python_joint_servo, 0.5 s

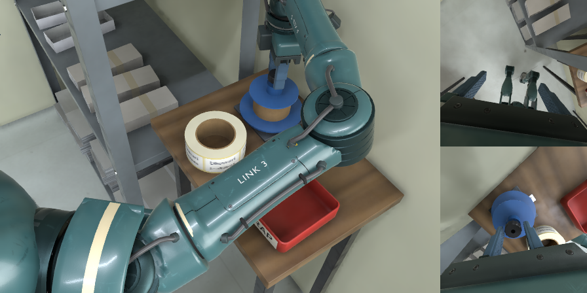R joints 117 51 -114 73 -73 93 -87, 531 -382 120, 1 0 -100, -96 -27 -1, 41. L joints 143 35 -111 98 -47 97 -123, 388 152 268, 0 0 -100, 0 -100 0, 110. Torso joints 243. Base. Camera -138 -362 712, 62 9 -78, 15 -99 1
right.servo_j([2.046, 0.889, -1.989, 1.265, -1.282, 1.616, -1.526])
right.gripper.move(0.041)
left.servo_j([2.499, 0.614, -1.939, 1.702, -0.821, 1.697, -2.147])
left.gripper.move(0.110)
torso.move(0.243)
base.move(0.000, 0.000, 0.000)

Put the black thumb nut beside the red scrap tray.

right.servo_j([2.076, 0.874, -2.048, 1.257, -1.249, 1.596, -0.713])
right.gripper.move(0.002)
